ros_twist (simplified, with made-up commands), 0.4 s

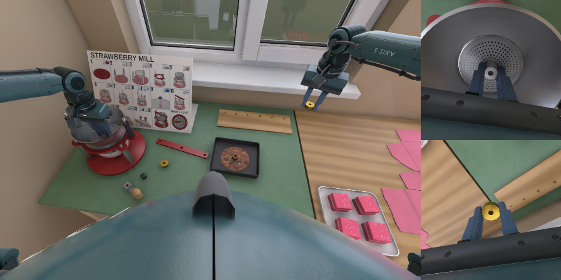R 579 -330 203, -1 -1 -100, 48 88 -1, 27. L 515 381 124, -1 1 -100, 10 99 1, 20. Base. Head 1 53. Camera 104 1 621, 61 1 -79, 1 -100 0

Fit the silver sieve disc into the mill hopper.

right_twist: {linear: {x: 0.000, y: 0.000, z: 0.000}, angular: {x: 0.00, y: 0.00, z: 0.00}}
right_gripper: {position: 0.021}
left_twist: {linear: {x: 0.002, y: 0.000, z: -0.009}, angular: {x: 0.00, y: 0.00, z: 0.00}}
left_gripper: {position: 0.014}
cmd_vel: {linear: {x: 0.000, y: 0.000}, angular: {z: 0.000}}
head: {pan: 0.00, tilt: 0.00}
